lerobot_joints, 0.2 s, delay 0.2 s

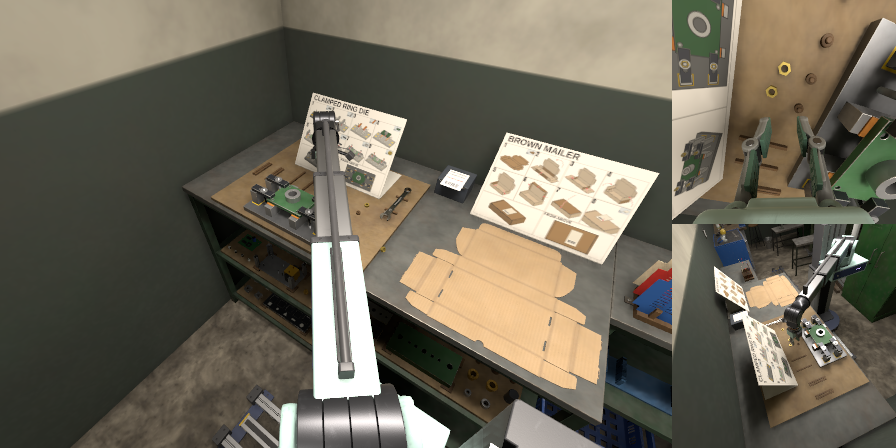R joints 52 92 201 200 0 -92 -71, 581 -677 85, 0 0 -100, -33 94 0, 33. Torso joints 658. Base. Camera 1 102 792, 41 -59 -70, -83 -56 0
{"j1.pos": 51.9, "j2.pos": 91.7, "j3.pos": 201.3, "j4.pos": 199.8, "j5.pos": 0.1, "j6.pos": -91.7, "j7.pos": -71.4, "grip.pos": 35, "t1.pos": 658.1, "forward.pos": 0.0, "left.pos": 0.0, "turn_left.pos": 0.0}

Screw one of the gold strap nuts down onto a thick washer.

{"j1.pos": 54.2, "j2.pos": 89.9, "j3.pos": 204.6, "j4.pos": 203.0, "j5.pos": 0.3, "j6.pos": -89.6, "j7.pos": -80.4, "grip.pos": 35, "t1.pos": 658.1, "forward.pos": 0.1, "left.pos": 0.0, "turn_left.pos": 0.0}
